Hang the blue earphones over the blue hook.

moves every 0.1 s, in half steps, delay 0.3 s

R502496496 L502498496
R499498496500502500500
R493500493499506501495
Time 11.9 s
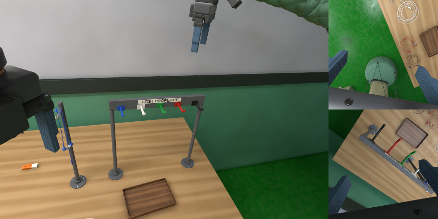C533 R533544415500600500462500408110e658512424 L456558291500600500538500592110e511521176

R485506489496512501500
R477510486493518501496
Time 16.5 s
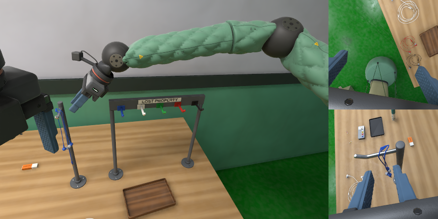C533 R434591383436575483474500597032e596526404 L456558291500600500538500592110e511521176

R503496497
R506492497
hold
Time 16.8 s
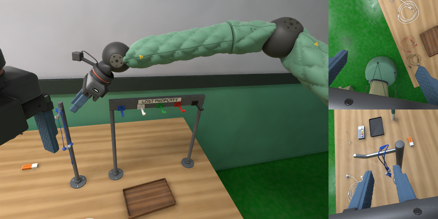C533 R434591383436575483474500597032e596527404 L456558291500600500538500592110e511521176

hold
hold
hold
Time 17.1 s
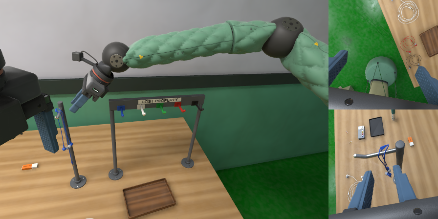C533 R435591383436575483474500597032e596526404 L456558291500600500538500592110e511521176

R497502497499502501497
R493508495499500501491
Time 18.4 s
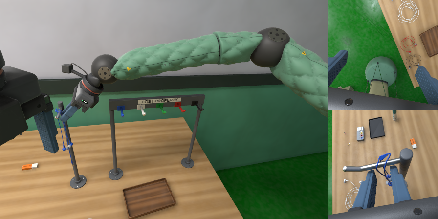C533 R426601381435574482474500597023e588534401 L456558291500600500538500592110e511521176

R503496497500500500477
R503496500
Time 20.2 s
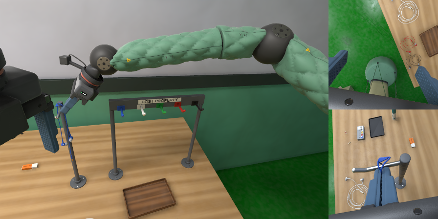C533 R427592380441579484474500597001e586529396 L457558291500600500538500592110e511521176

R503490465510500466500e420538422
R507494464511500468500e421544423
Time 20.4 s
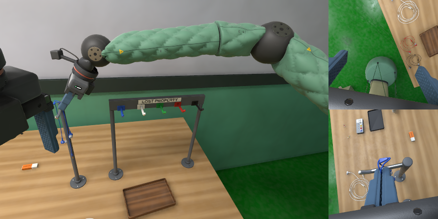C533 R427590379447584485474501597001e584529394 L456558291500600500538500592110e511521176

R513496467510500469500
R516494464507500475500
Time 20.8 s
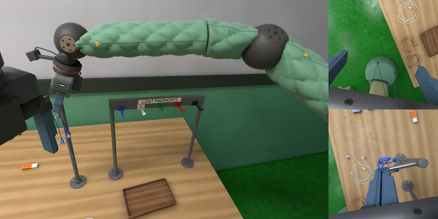C533 R427589372469595492474500597001e573530381 L456558290500600500538500592110e511520176

R524496478 L506496503
R536500489
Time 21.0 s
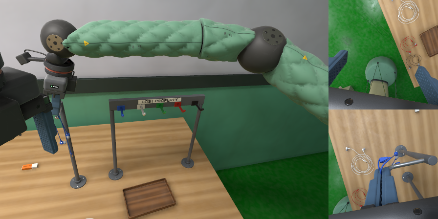C533 R428589369478597494474500597001e569530375 L456558290500600500538500592110e511520176

R547500501
R563502513e525508545
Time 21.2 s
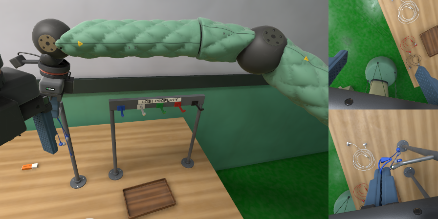C533 R429588365482598495474500597001e568529373 L456558290500600500538500592110e511520176

R574504522e536512560
R585506531
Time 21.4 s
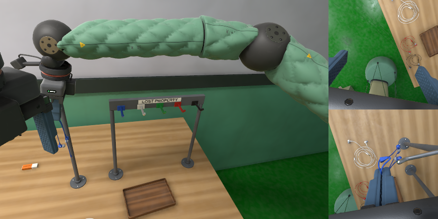C533 R432589363483598496474500597001e571527375 L456558290500600500538500592110e511520176

R589508532
R595508532
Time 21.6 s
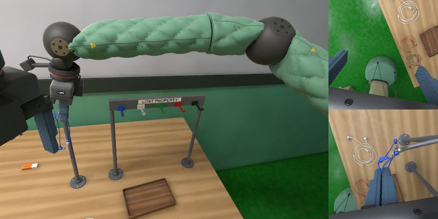C533 R438589364483598496474500597001e576525381 L456558290500600500538500592110e511520176

R595506532
R589506532 L503496500
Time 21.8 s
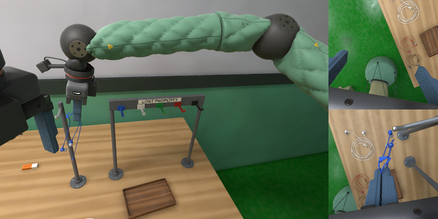C533 R446590367483598496474500597001e583523389 L456558291500600500538500592110e511520176

R581506529 L501496499
R568506524
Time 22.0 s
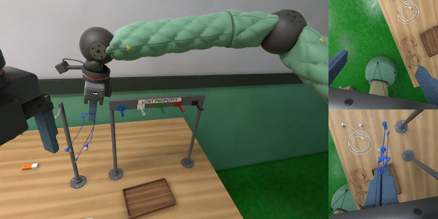C533 R456592370482598496474500597001e591521396 L456558291500600500538500592110e511521176

R554504518e523532536
R539502513e510536529
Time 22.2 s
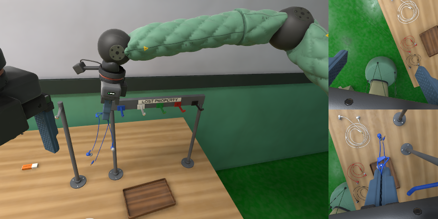C533 R467593375482598496474500597001e603519405 L457558291500600500538500592110e511521176

R525500510
R513498502
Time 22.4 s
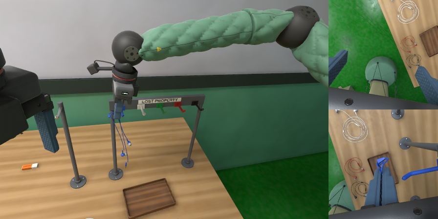C533 R474594377482598496474500597001e608520409 L456558291500600500538500592110e511521176

hold
hold
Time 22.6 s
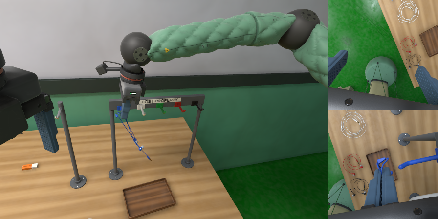C533 R477594378482598495474500597001e610521411 L456558291500600500538500592110e511521176

hold
R503496497
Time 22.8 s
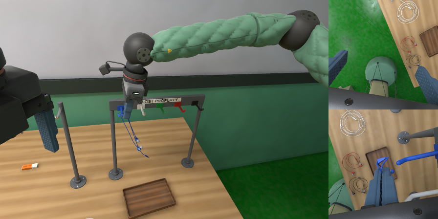C533 R478594379483598495474500597001e611522412 L456558291500600500538500592110e511521176

hold
L504498499
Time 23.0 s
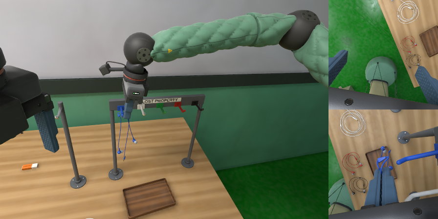C533 R478594379483598495474500597001e611522412 L456558291500600500538500592110e511521176

hold
hold
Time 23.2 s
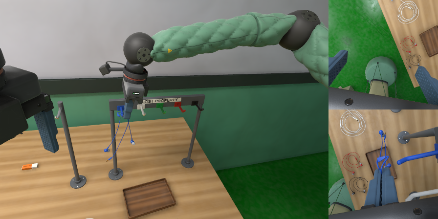C533 R478594379483598495474500597001e611521412 L456558291500600500538500592110e511521176

hold
hold
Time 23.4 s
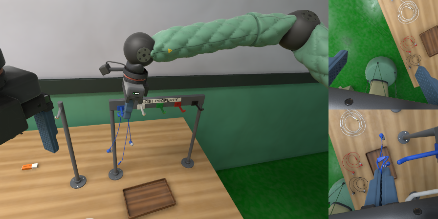C533 R478594379483598495474500597001e611521412 L456558291500600500538500592110e511521176

hold
hold
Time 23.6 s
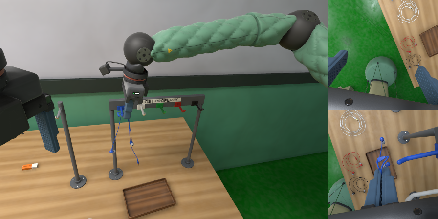C533 R478594379483598495474500597001e611521412 L457558291500600500538500592110e511521176

hold
hold
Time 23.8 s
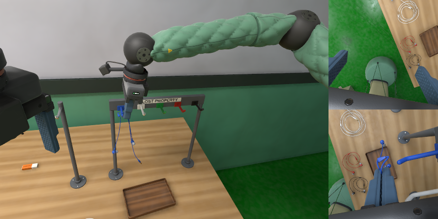C533 R478594379483598495474500597001e611521412 L457558291500600500538500592110e511521176

hold
hold
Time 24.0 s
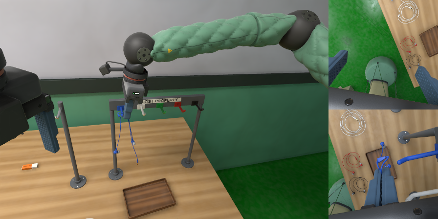C533 R478594379483598495474500597001e611521412 L457558291500600500538500592110e511521176

hold
hold
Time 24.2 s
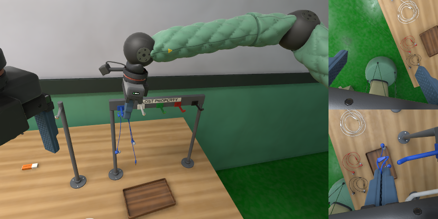C533 R478594379483598495474500597001e611521412 L457558291500600500538500592110e511521176

hold
hold
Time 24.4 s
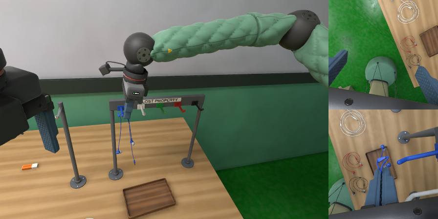C533 R478594379483598495474500597001e611521412 L457558291500600500538500592110e511521176

hold
hold
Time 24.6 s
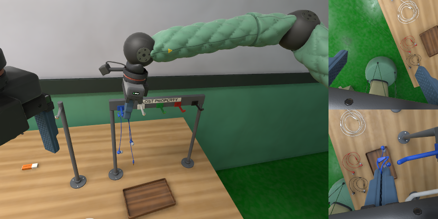C533 R478594379483598495474500597001e611521412 L457558291500600500538500592110e511521176

hold
hold
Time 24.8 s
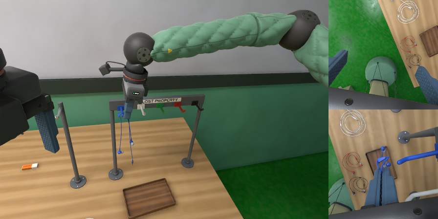C533 R478594379483598495474500597001e611521412 L457558291500600500538500592110e511521176

hold
hold
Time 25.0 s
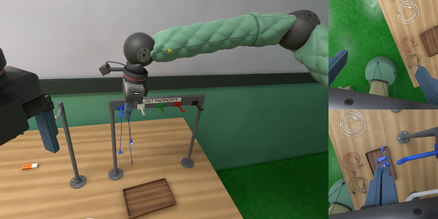C533 R478594379483598495474500597001e611521412 L457558291500600500538500592110e511521176

hold
hold
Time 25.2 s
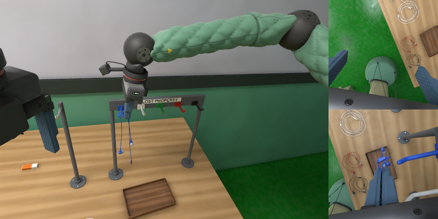C533 R478594379483598495474500597001e611521412 L457558291500600500538500592110e511521176

hold
hold
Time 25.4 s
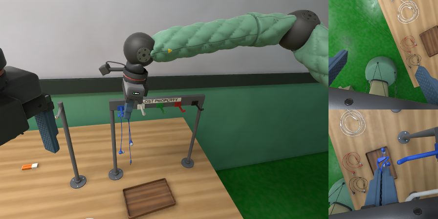C533 R478594379483598495474500597001e611521412 L457558291500600500538500592110e511521176

hold
hold
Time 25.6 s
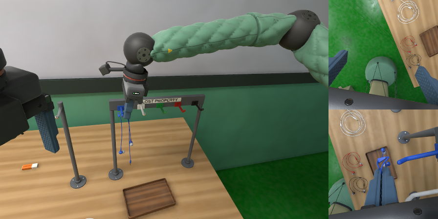C533 R478594379483598495474500597001e611521412 L457558291500600500538500592110e511521176

hold
R501498501
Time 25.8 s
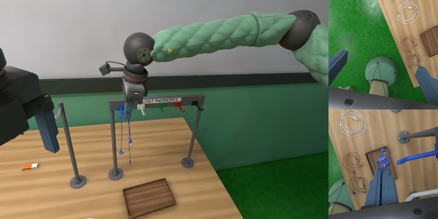C533 R478594379483598495474500597001e611521412 L457558291500600500538500592110e511521176

R500500503
R497500508
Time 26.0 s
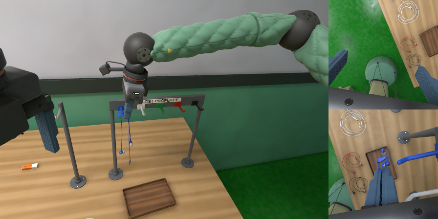C533 R478594379483598495474500597001e611521412 L457558291500600500538500592110e511521176

R495500513
R495500518501500499500
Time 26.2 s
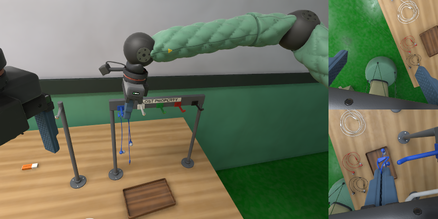C533 R478594379483598495474500597001e611522412 L457558291500600500538500592110e511521176

R495500521
R495498524
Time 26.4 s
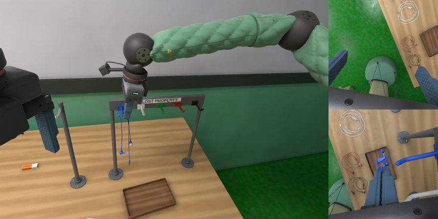C533 R477595380483598495474500597001e611522412 L457558291500600500538500592110e511521176

R495496527
R497496530
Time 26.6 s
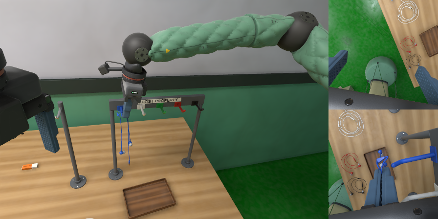C533 R477595382483598496474500597001e610523412 L457558291500600500538500592110e511521176

R500496530
R503498530
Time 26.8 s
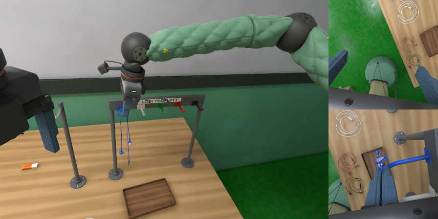C533 R476595384484599496474500597001e610524412 L456558291500600500538500592110e511521176

R503504527
R505512523
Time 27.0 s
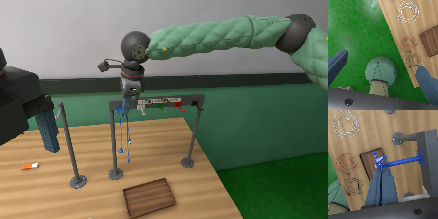C533 R475595387484599496474500597001e610524413 L457558291500600500538500592110e511521176

R505518517
R504522510
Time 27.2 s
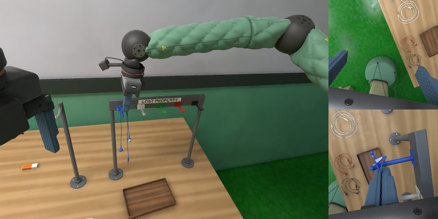C533 R475595391483599496474500597001e610525413 L457558291500600500538500592110e511521176

R504522504e478520496
R503516500e475516493
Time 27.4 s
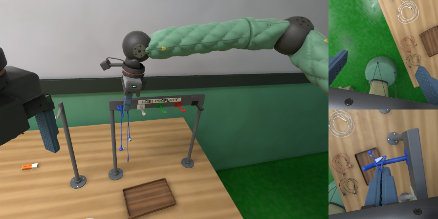C533 R475597393484599496474500597001e610527414 L457558291500600500538500592110e511521176

R501510499e475516493
Re475516493
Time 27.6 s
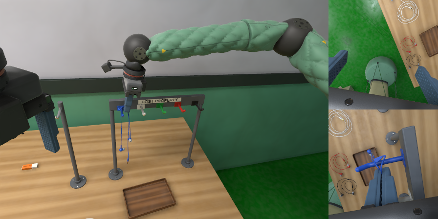C533 R475599395484599496474500597001e611528415 L457558291500600500538500592110e511521176

hold
hold
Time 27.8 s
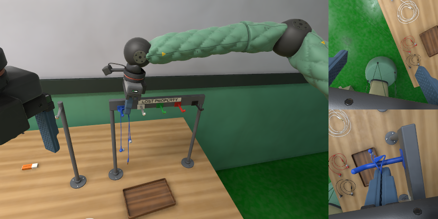C533 R476602395483599496474500597001e611528415 L457558291500600500538500592110e511521176

hold
hold
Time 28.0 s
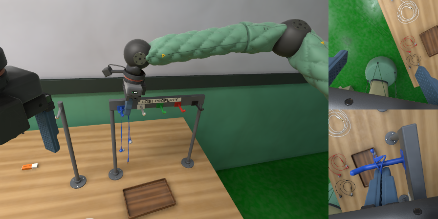C533 R475602395483599496474500597001e610528416 L457558291500600500538500592110e511521176

hold
hold
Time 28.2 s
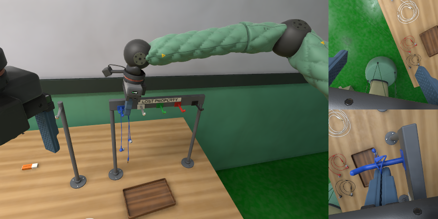C533 R475602395483599496474500597001e610528416 L457558291500600500538500592110e511521176

hold
hold
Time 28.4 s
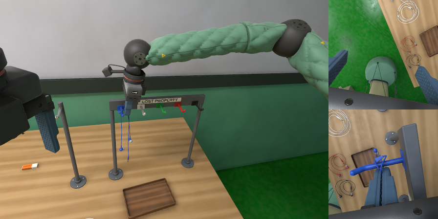C533 R475602395483599496474500597001e610528415 L457558291500600500538500592110e511521176

R503496497500500500519
hold
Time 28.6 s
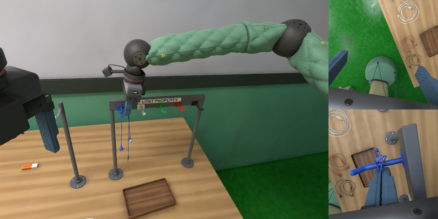C533 R475602395484599496474500597001e610528415 L457558291500600500538500592110e511521176

hold
hold
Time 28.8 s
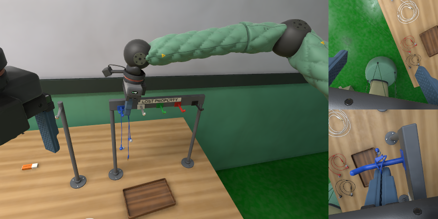C533 R475602395484599496474500597001e610528415 L457558291500600500538500592110e511521176

hold
R503494497
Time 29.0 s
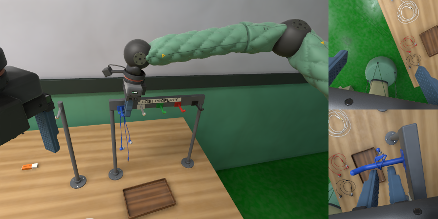C533 R476602395484599496474500597020e610528416 L457558291500600500538500592110e511521176

R504488499
R507478499
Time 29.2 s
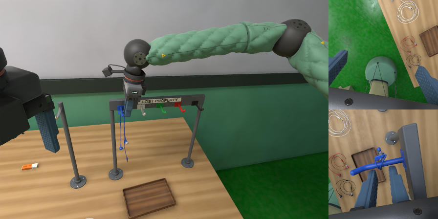C533 R476602395484599496474500597020e610528416 L457558291500600500538500592110e511521176

R511466498499500501505
R515454489
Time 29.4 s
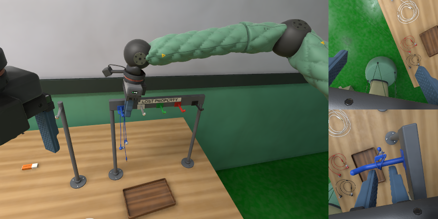C533 R476602395484599496474500597020e611528416 L457558291500600500538500592110e511521176

R518442481500500500512
R521434467e494480484
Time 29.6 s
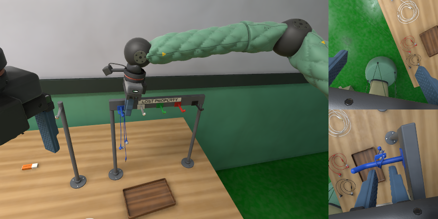C533 R476601395484599496474500597020e611528416 L457558291500600500538500592110e511521176

R523430454500500500506e495472480
R523430449
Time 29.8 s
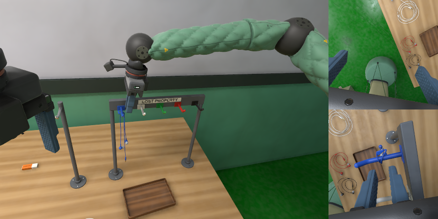C533 R478595394483598495474500597032e614525416 L457558291500600500538500592110e511521176

R522438450
R516454461
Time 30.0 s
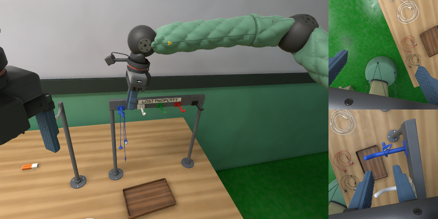C533 R479590392483598495474500597032e615523415 L457558291500600500538500592110e511521176

R511466474
R506482486
